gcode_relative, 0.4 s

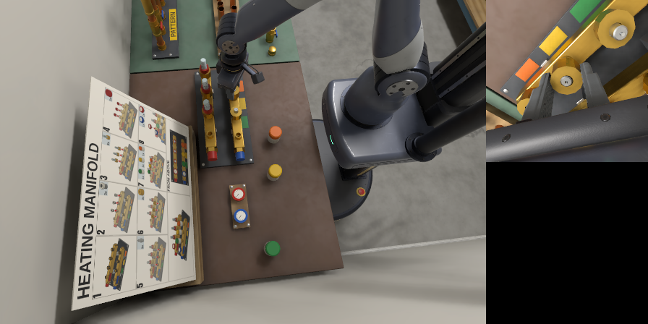R 461 -96 96, 0 0 -100, 49 87 0, 34. Base. Camera 507 369 801, -6 -31 -95, -99 12 3

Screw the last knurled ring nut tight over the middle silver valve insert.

G91 G1 X-1.1 Y-0.7 Z-9.5 A0.0 B0.0 C0.0 S25.5
